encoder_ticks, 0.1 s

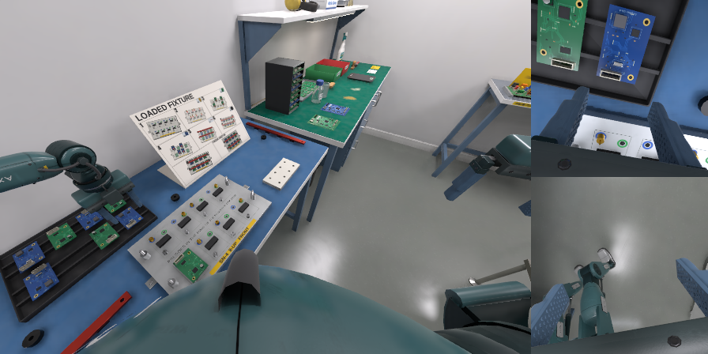R joints 101 103 -79 124 -80 109 -135, 266 -446 269, 0 0 -100, -39 -92 1, 110. L joints 91 66 -108 96 -91 74 -100, 448 378 84, -1 0 -100, 77 -64 -1, 61. Torso joints 456. Base. Camera 110 -8 536, 70 -7 -72, -10 -99 0
3195,3222,1149,3462,1141,3292,516,110,3085,2804,823,3144,1013,2888,913,61,456,0,0,2048

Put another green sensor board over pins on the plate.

3194,3223,1148,3463,1140,3291,516,110,3070,2764,830,2972,1053,2882,775,61,457,0,0,2048
